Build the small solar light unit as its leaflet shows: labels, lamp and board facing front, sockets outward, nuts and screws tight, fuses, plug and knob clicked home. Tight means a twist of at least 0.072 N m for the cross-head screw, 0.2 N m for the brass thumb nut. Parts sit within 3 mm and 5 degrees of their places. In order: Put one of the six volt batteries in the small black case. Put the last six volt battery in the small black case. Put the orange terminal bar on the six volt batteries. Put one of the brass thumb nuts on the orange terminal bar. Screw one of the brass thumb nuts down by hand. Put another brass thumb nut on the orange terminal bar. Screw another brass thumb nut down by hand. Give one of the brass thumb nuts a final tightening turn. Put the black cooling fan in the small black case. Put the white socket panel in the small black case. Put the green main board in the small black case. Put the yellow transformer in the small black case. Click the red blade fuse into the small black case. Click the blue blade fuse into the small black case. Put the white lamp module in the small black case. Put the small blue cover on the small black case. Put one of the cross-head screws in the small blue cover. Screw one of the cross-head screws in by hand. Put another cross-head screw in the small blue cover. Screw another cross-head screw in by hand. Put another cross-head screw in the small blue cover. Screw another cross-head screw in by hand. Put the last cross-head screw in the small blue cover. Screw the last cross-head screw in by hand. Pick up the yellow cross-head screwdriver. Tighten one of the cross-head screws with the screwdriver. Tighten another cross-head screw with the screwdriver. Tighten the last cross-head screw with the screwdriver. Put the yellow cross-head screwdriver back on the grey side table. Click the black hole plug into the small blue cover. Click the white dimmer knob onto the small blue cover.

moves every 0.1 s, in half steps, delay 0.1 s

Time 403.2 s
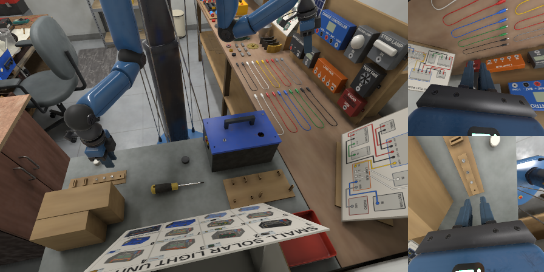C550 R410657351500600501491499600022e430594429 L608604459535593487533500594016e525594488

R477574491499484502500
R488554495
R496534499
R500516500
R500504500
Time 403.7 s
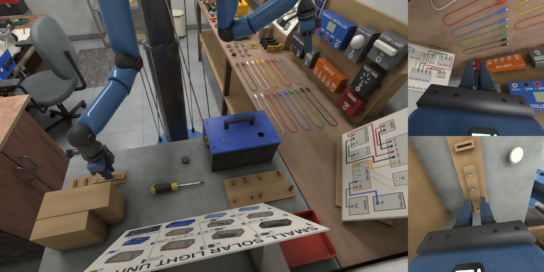C550 R405672349500600500481500598022e428594423 L608604458535593487533500594016e525594488

hold
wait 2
R500508500
R500514500
R500514497
R500512497
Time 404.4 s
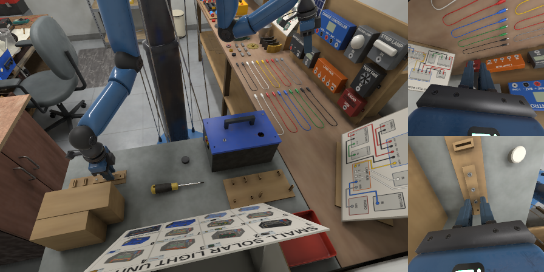C550 R405674349500600500481500598022e428594423 L608604459535593487533500594016e525594488

R500506500
hold
R500500503500500500478
hold
R500500500
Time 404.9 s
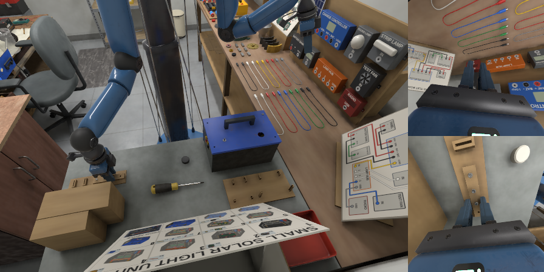C550 R405676349500600500481500598022e428594422 L608604458535593487533500594016e525594488

hold
hold
hold
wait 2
R500482500500498500500
R504462501
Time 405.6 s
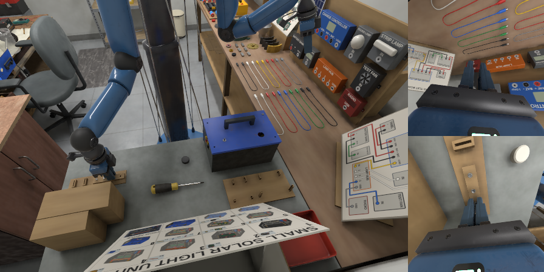C550 R405676349500600500481500598008e428594422 L608604459535593487533500594016e525594488

R519440503500492500500
R535422506500484500500
R561420512501474498500
R585428514501464498500
R602444516501458498500
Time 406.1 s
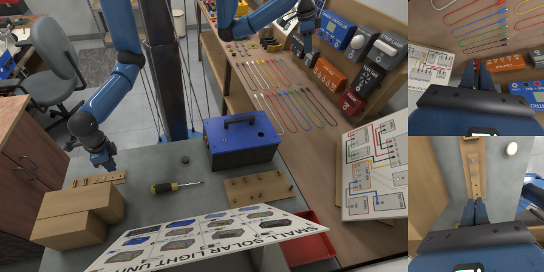C550 R411661350499600500472500596008e430594429 L608604458535593487533500594016e525594488

R611460518501454498500
R615470519501450498500
R617476520501450498500
R617478520500450497500
R617478520500450497500
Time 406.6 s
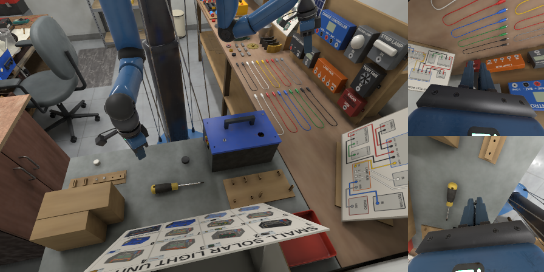C550 R443647355499600500431499572008e428594434 L608604459535593487533500594016e525594488

R618478519501450498500
R619476520501448498500
R619476520501448498500
R618478519501450498500
R618478519501450498500
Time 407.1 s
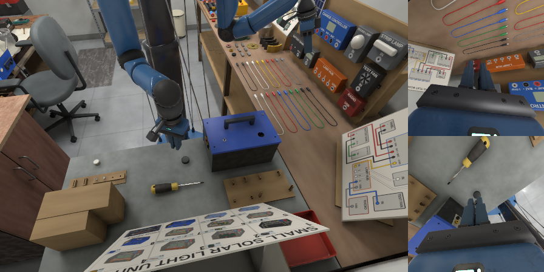C550 R476641361499600499405499531008e431594426 L608604459535593487533500594016e525594488

R618476519501450498500
R618476519501450498500
R617476520501450498500
R619476520501450498500
R619476520501450498500
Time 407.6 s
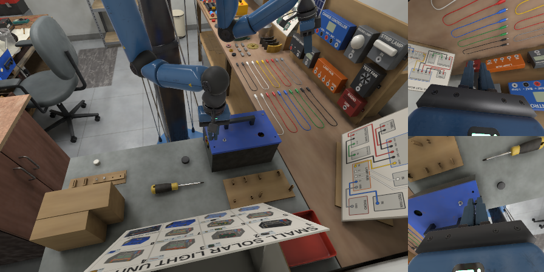C550 R508634366499600500401499484008e447591415 L608604459535593487533500594016e525594488

R618476519501450498500
R618476519501450498500
R617476520500450497500
R614478521498452499500
R605490519500456500500
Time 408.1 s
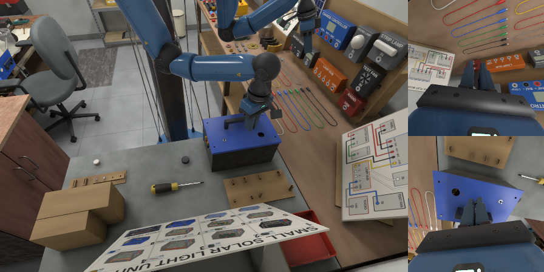C550 R541628371499600500420500440008e471582407 L608604458535593487533500594016e525594488

R592508515501460498500
R566534512500472497500
R540552505500482497500
R519548503
R506532500
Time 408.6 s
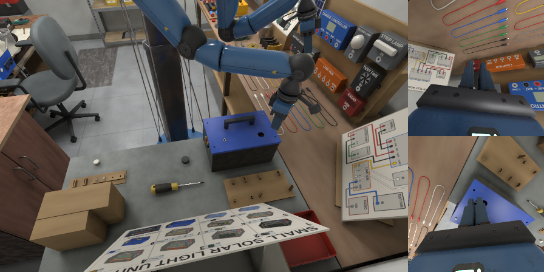C550 R563633375499600500443500418008e489568404 L609604459535593487533500594016e525594488

R500516500
hold
hold
hold
R498500499500498500500
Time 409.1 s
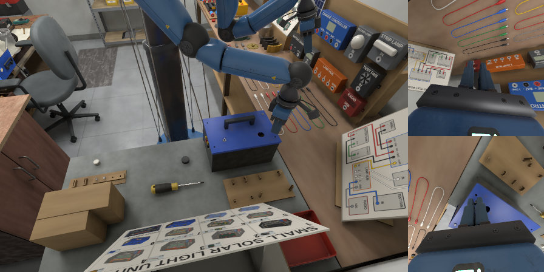C550 R563638375500600500444500417008e490567404 L608604459535593487533500594016e525594488

hold
R500500500
hold
R500500500
R504508495
R508516491
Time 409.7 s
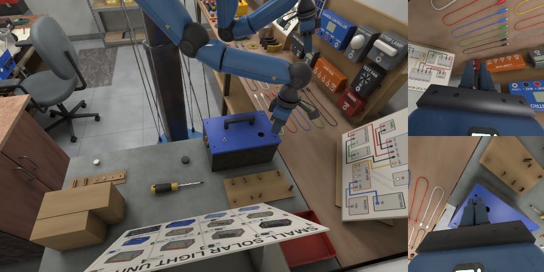C550 R563638375500600500445500417008e490567404 L608604459535593487533500594016e525594488

R506516492
R503514497
R500512500
R500510500
hold
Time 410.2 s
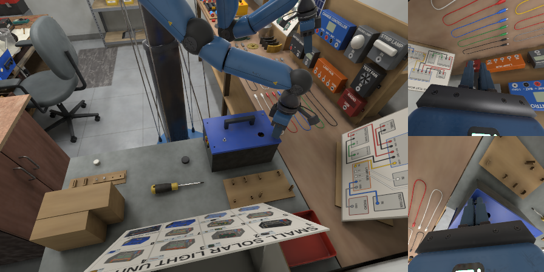C550 R565642374500600501444500417008e493564402 L609604458535593487533500594016e525594488

hold
hold
hold
R500504500
R500506500500508500500
R501504498500546500500
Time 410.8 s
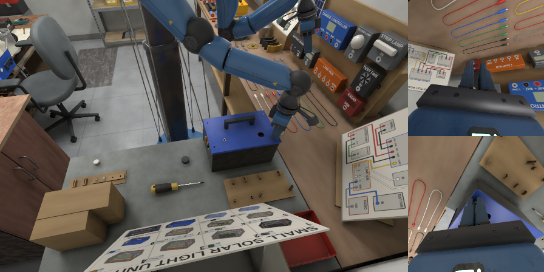C550 R565643374500600500444500417008e493563402 L608604459535593487533500594016e525594488

R501504498500588500500
R501504498500606500500
R501504498500608500500
R501504498500610500500
R501504498500610500500
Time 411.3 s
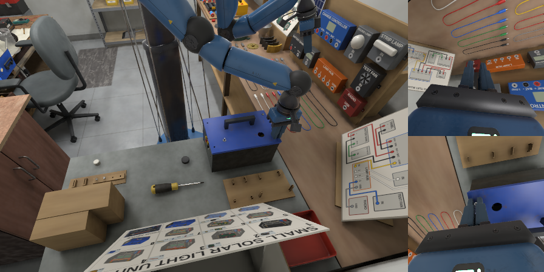C550 R564643374500600501401500489008e493562402 L608604459535593487533500594016e525594488

R503504500499610502500
R503504500499608502500
R503504500500608500500
R503504500498610499500
R503504500498610499500
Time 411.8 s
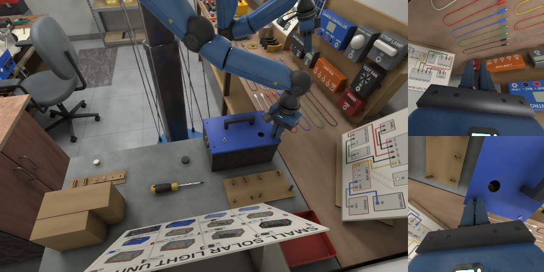C550 R564643374499600500441500580008e494562402 L608604459536593487533500594016e525594488

R503504500501610498500
R503504500501610498500
R503504500500610500500
R504504498500610500500
R504504498498608499500
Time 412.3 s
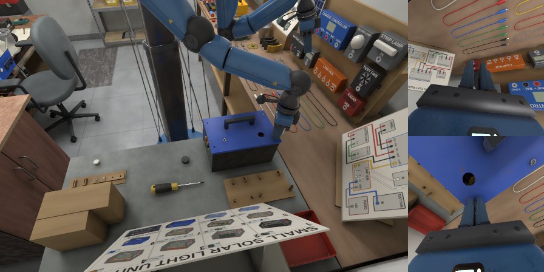C550 R564643374499600500531500595008e494562402 L608604459536593487533500594016e525594488

R504504498498608499500
R504504498500610500500
R503504497500610500500
R503504497498610499500
R503504497498610499500
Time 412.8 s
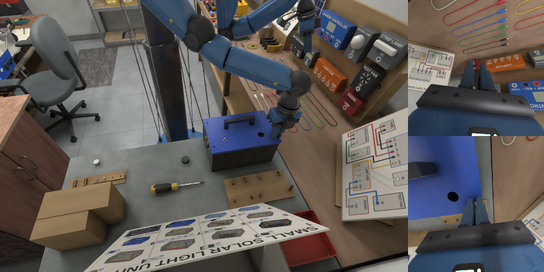C550 R564644374499600500598501522008e494562402 L608604459536593487533500594016e525594488

R501504498498610499500
R501504498498610499500
R501504498500608500500
R501504498500608500500
R501504498498610499500
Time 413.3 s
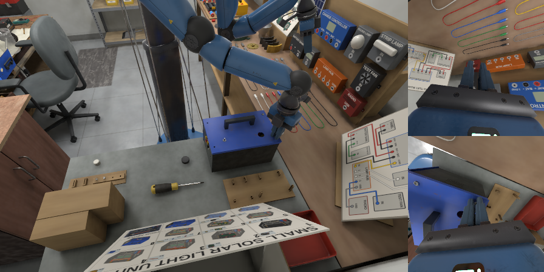C550 R565644374500600500560501420008e494562402 L608604459535593487533500594016e525594488

R501504498498610499500
R501504498500602500500
R501504498500564500500
hold
hold
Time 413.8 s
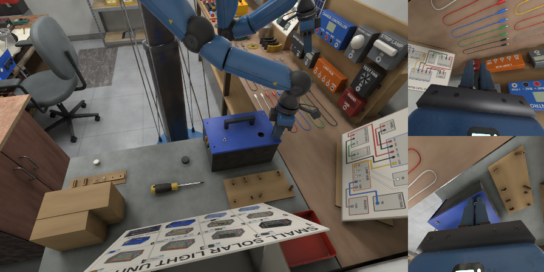C550 R565644374500600500483500401008e494562402 L608604459536593487533500594016e525594488

hold
R501502498500500500510
R501500498500494500507
R501500498500454500500
R501498498498412499500
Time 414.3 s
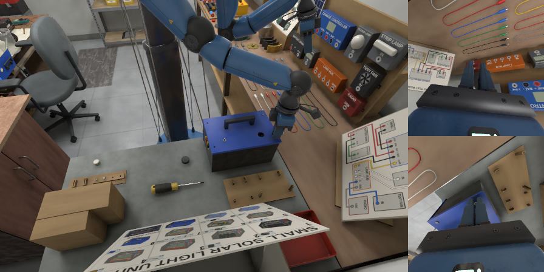C550 R565644374500600500490500400011e494562402 L608604459535593487533500594016e525594488

R500500500500394500500
R499500502500392500500
R499498502500392500500
R499500502500392500500
R500500500500392500500
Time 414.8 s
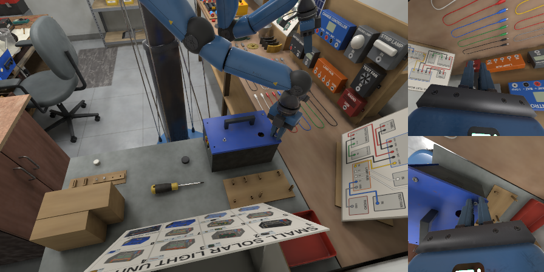C550 R565643374500600500579500439015e493563402 L608604459535593487533500594016e525594488

R500500500500392500500
R500500500500392500500
R500500500502392501500
R500498500502392501500
R500498500500392500500
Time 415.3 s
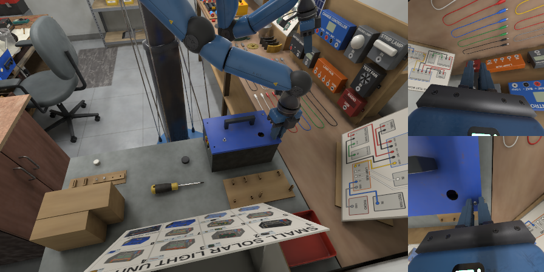C550 R565644374500600500596500528015e494562402 L608604459535593487533500594016e525594488

R497500500500392500500
R499500502500392500500
R500500500500392500500
R500500500500392500500
R500500500500392500500
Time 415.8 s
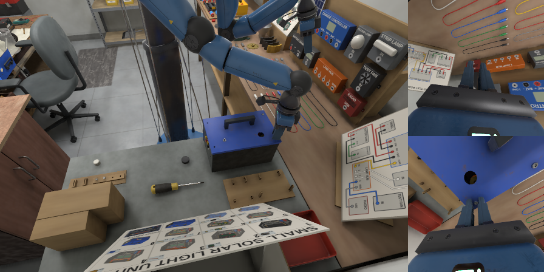C550 R565644374500600500524500597015e494562402 L608604459535593487533500594016e525594488

R500498500500392500500
R500498500500392500500
R499500502500392500500
R499500502500392500500
R500500500500392500500
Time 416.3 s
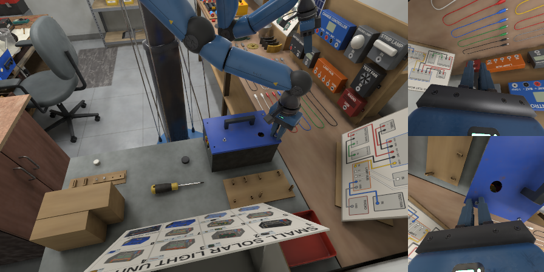C550 R565644374500600500421500561015e494562402 L608604459535593487533500594016e525594488

R500500500500392500500
R500498500500392500500
R500498500500392500500
R498500499500392500500
R500500500500392500500
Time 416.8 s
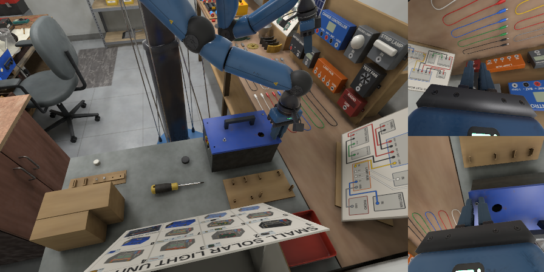C550 R565643374500600500407500462015e494562402 L608604459535593487533500594016e525594488

R500500500501400498500
R500498500501438498500
R497500500500478500500
R499500502
hold
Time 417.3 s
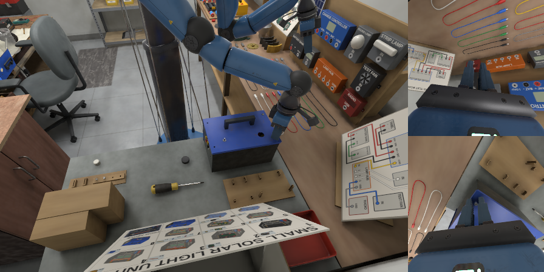C550 R565644374500600500445500417015e493563402 L608604459535593487533500594016e525594488

hold
hold
R500500500500500500485
hold
hold
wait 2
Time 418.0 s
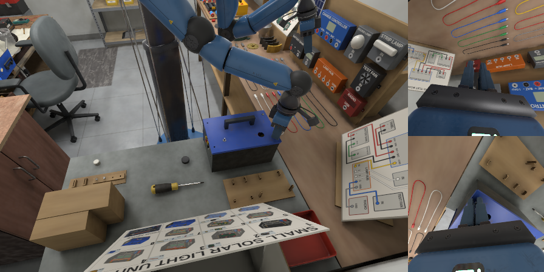C550 R565644374500600500444500417007e494562402 L608604458535593487533500594016e525594488

hold
R500500500500526500500
R500500500500570500500
R500500500500598500500
R500500500500606500500
R502500501500608500500
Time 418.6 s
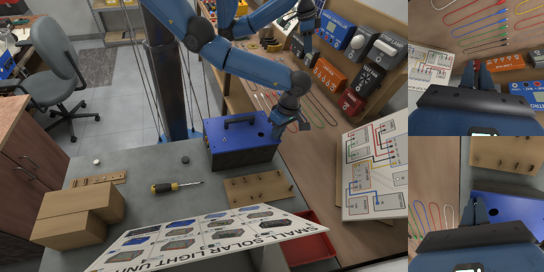C550 R565644374500600500409500459007e494562402 L608604458535593487533500594016e525594488

R502500501500610500500
R502500501500608500500
R502500501500608500500
R503500503500608500500
R504500501500608500500
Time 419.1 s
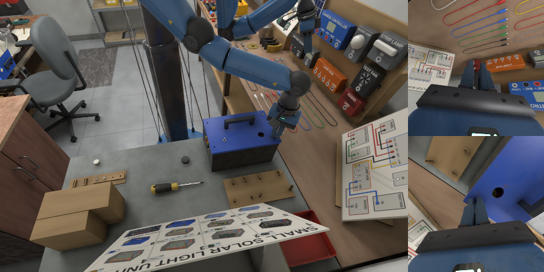C550 R564644374500600500419500559007e493563402 L608604458535593487533500594016e525594488

R504500501498608499500
R504500501498608499500
R506500500500608500500
R506500500501608498500
R504500498500608497500
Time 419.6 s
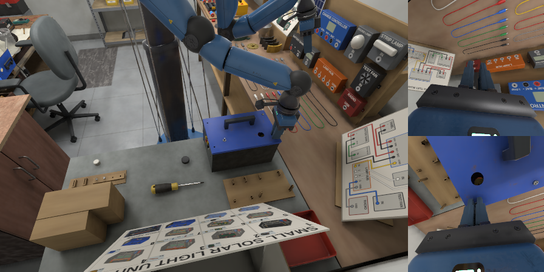C550 R564644374499600500510500599007e494562402 L608604459536593487533500594016e525594488

R504500498498608499500
R504500498498608499500
R505500497498608499500
R505500497498608499500
R504500495498610499500
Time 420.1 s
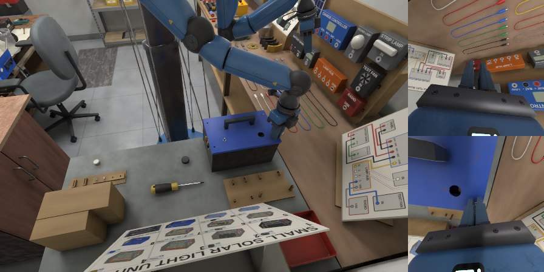C550 R564644374499600500591500541007e493563402 L608604459535593487533500594016e525594488

R504500495498608499500
R503500497498608499500
R503500497498608499500
R501500496498608499500
R501500496498608499500
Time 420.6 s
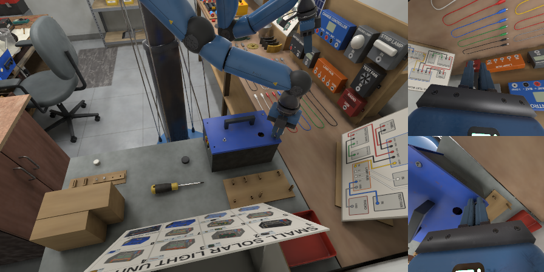C550 R565644374500600500581501441007e494563402 L608604459535593487533500594016e525594488

R501500496500608500500
R500500497500608500500
R500500497498610499500
R500500497500584500500
R498500499499538502500
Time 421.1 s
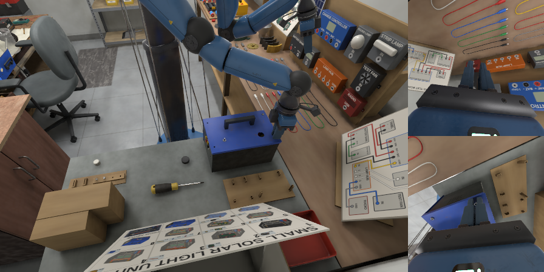C550 R565644374500600500500500400007e493563402 L608604459535593487533500594016e525594488

hold
hold
R500500500500500500510
R498500499500500500508
hold
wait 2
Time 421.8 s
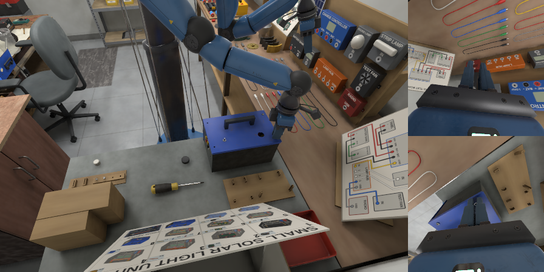C550 R565644374500600500483500401007e494562402 L608604459535593487533500594016e525594488

R500498500
R502498501500492500500
R502498501500454500500
R499500502500412500500
R500500500500396500500
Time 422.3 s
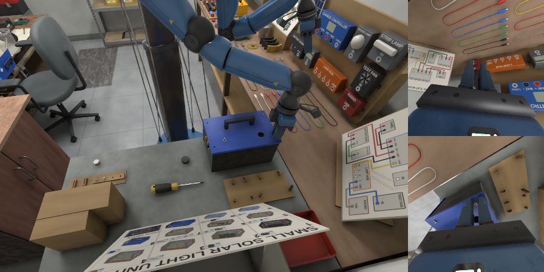C550 R565644374500600500498500400015e494562402 L608604458535593487533500594016e525594488

R500500500500392500500
R500498500500392500500
R500498500500392500500
R499500502500392500500
R499500502500392500500
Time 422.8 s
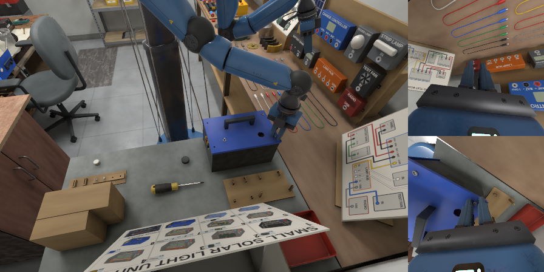C550 R565644374500600500585500447015e494562402 L608604459535593487533500594016e525594488

R500500500500392500500
R500500500500392500500
R498500499502392501500
R498500499502392501500
R500498500500392500500
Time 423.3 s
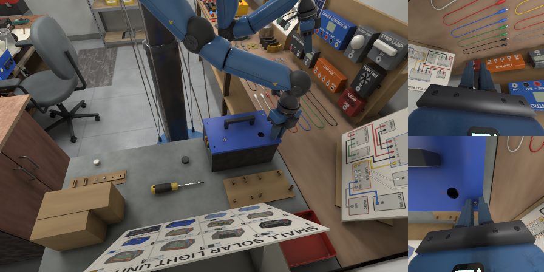C550 R565644374500600500593500538015e494562402 L608604459535593487533500594016e525594488

R500498500500392500500
R499500502500392500500
R499500502500392500500
R500500500500392500500
R500498500500392500500
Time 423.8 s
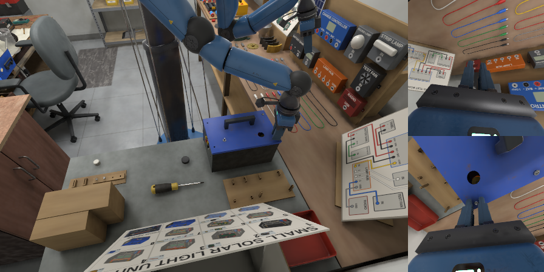C550 R565644374500600500503500600015e493563402 L608604459535593487533500594016e525594488

R500498500500392500500
R500500500500392500500
R500500500500392500500
R500498500500390500500
R500498500500392500500
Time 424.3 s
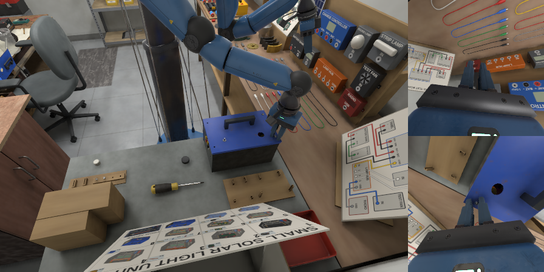C550 R565644374500600500415500553015e494562402 L608604459535593487533500594016e525594488

R500500500500392500500
R500500500500392500500
R500498500501392498500
R500498500501392498500
R499500502500400500500
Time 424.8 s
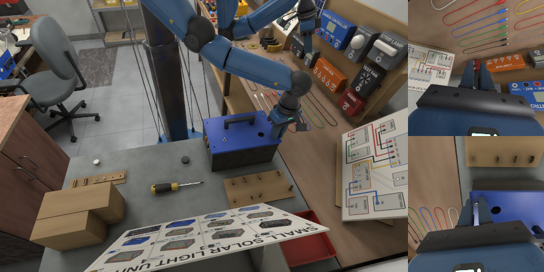C550 R565644374500600500412500453015e494562402 L608604459535593487533500594016e525594488

R499500502500438500500
R500500500500480500500
hold
hold
R500498500500500500485
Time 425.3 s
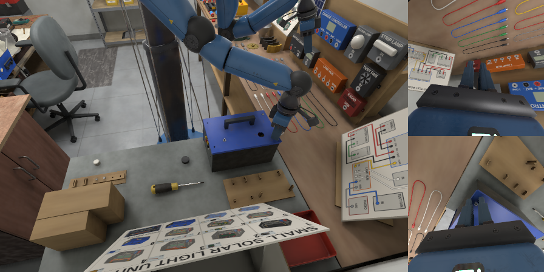C550 R565644374500600500444500417015e494562402 L608604459535593487533500594016e525594488

hold
hold
hold
hold
hold
R500500500498508499500
